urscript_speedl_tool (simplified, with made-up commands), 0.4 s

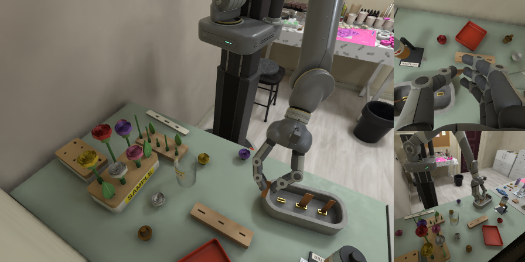R 195 504 314, -34 75 -57, -88 -6 46, 11, tips 0 -17 175, 30 13 177, 0 17 178, -30 13 177. Camera 683, 0 70 71, 100 0 0

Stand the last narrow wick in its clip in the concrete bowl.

speedl(in_tool([-0.142, -0.130, -0.054, 0.08, 0.03, -0.09]), a=5)
rq_move(255)
set_thumb([0.000, 0.000, 0.000])
set_index([0.000, 0.000, 0.000])
set_middle([0.000, 0.000, 0.000])
set_ring([0.000, 0.000, 0.000])
